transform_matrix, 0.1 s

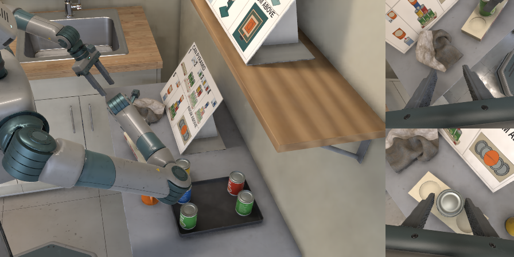R 519 87 82, 43 24 -87, 48 -88 0, 69. L 474 353 150, 44 -28 -86, -74 -65 -17, 60. Base. Camera 7 -1086 1225, 40 64 -65, 87 -49 6
right matrix: 0.763 0.481 0.432 0.519 0.420 -0.877 0.236 0.087 0.492 0.001 -0.870 0.082; gripper: 0.069
left matrix: 0.508 -0.743 0.436 0.474 -0.711 -0.647 -0.276 0.353 0.487 -0.169 -0.857 0.150; gripper: 0.060
base: 0.000 0.000 0.000

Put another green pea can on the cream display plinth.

right matrix: 0.765 0.478 0.433 0.513 0.416 -0.879 0.234 0.081 0.492 0.001 -0.871 0.123
left matrix: 0.508 -0.743 0.436 0.474 -0.711 -0.647 -0.276 0.353 0.487 -0.170 -0.857 0.150
